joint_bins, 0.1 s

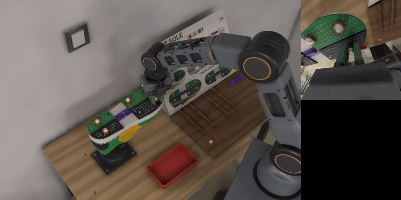R joints 2 24 98 0 57 -148, 525 -16 231, 0 0 -100, -56 -83 0, 18. Torso joints 516. Camera 141 633 1118, 34 -54 -77, -85 -52 -1

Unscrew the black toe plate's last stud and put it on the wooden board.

128 126 128 128 131 132 0 128
